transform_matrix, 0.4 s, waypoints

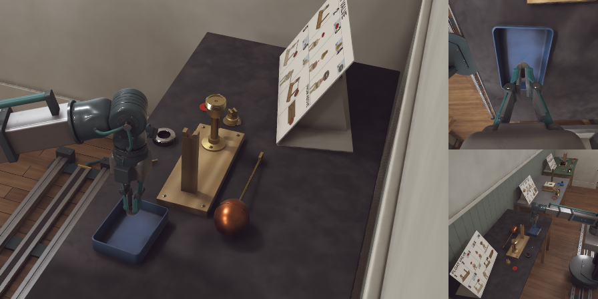R 658 216 89, 0 0 -100, 100 -1 0, 7. Camera 1102 -753 1092, -20 75 -63, 95 30 5
matrix: 0.005 1.000 0.002 0.658 1.000 -0.005 -0.001 0.216 -0.001 0.002 -1.000 0.089; gripper: 0.007

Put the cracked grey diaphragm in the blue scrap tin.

matrix: 0.005 1.000 0.003 0.656 1.000 -0.005 -0.004 0.210 -0.004 0.003 -1.000 0.073; gripper: 0.006
